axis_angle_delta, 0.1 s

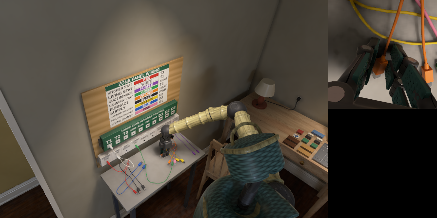R 775 16 20, 0 3 -100, -98 -21 0, 22. Camera -235 454 1332, 72 -29 -63, -34 -94 5

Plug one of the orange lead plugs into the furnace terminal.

position: 0.1 -0.2 -0.1; gripper: 2.3
